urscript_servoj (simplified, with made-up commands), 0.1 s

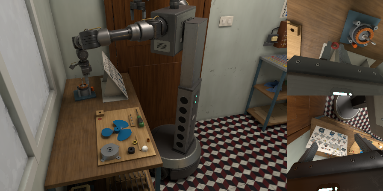R joints 145 -2 -92 109 -61 50 137, 311 45 533, -1 0 -100, -97 24 1, 110. L joints 90 61 -106 95 -74 -1 -4, 480 473 171, 0 0 -100, 79 -61 0, 23. Torso joints 849. Base. Camera -556 1378 842, 45 -73 -52, -85 -52 -2
right: servoj([2.5287, -0.0391, -1.6080, 1.8985, -1.0683, 0.8681, 2.3958])
right: rq_move(0)
left: servoj([1.5622, 1.0598, -1.8494, 1.6587, -1.2857, -0.0253, -0.0625])
left: rq_move(201)
set_torso([0.849])
set_base([0.000, 0.000, 0.0000])

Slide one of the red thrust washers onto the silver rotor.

right: servoj([2.5322, -0.0373, -1.6068, 1.8949, -1.0709, 0.8738, 2.3918])
left: servoj([1.6968, 0.9201, -1.9827, 1.5321, -1.2615, 0.0890, -0.0480])
left: rq_move(210)
set_torso([0.847])
set_base([0.000, 0.000, 0.0004])
